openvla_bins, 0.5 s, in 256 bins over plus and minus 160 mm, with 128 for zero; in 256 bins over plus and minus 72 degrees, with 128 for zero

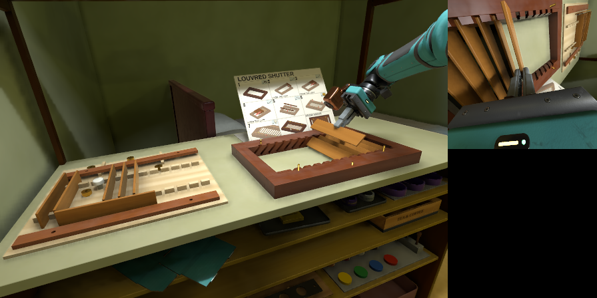R 386 -79 787, -62 78 8, -73 -53 -44, 5. Base. Camera 346, -7 -93 -37

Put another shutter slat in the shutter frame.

123 141 131 128 128 128 0 128 128 128
